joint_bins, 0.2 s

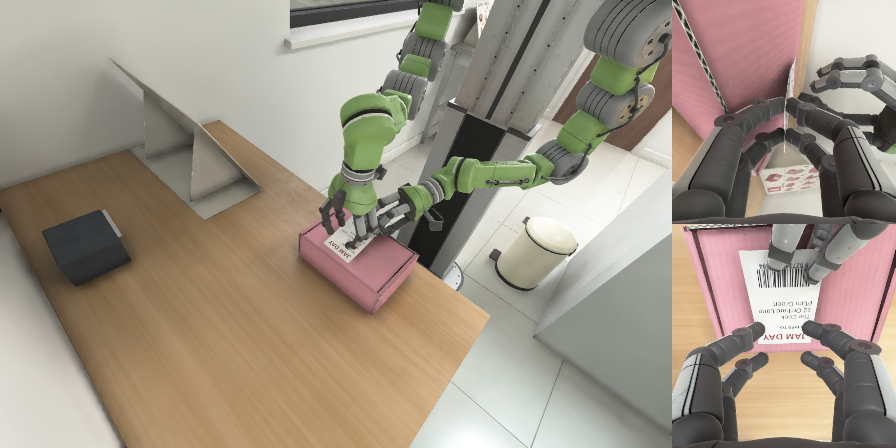R joints -19 20 44 44 127 139 57, 578 -25 132, 0 0 -100, 1 100 0, 36, tips 18 -26 147, 18 26 147, -18 26 147, -18 -25 147. L joints -31 -34 29 101 155 33 18, 499 -9 109, 86 -35 -37, 39 0 92, 0, tips 18 7 146, 18 -4 146, -18 -4 147, -18 7 146. Torso joints 733. Base. Camera 963 218 619, -57 -40 -72, -66 74 11

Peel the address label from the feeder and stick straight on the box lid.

128 127 117 133 136 116 137 73 128 128 128 128 128 128 128 128 128 128 128 128 127 129 128 128 124 130 132 0 128 128 128 128 128 128 128 128 128 128 128 128 128 128 128 128
